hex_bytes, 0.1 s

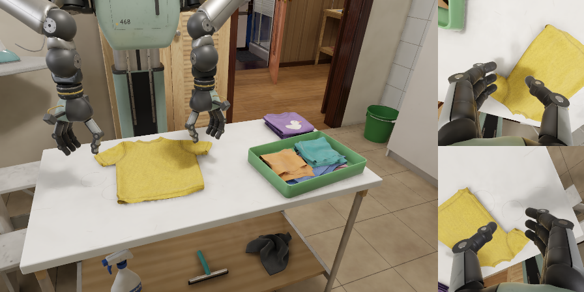R -359 455 736, 3 100 -6, -98 4 22, 50, tips 0 -35 145, 23 33 147, 0 33 147, -23 33 147. L -30 465 844, 1 100 -7, -76 -3 -65, 50, tips 0 34 145, 23 -33 147, 0 -33 147, -23 -33 147. Base. Camera 1374, 2 51 86, 100 -3 0

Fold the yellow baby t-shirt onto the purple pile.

7C98547F47FD7FA76C9AD8008008008008008008008008008008008007B37C78127FF8018C69B4800800800800800800800800800800800800800800800
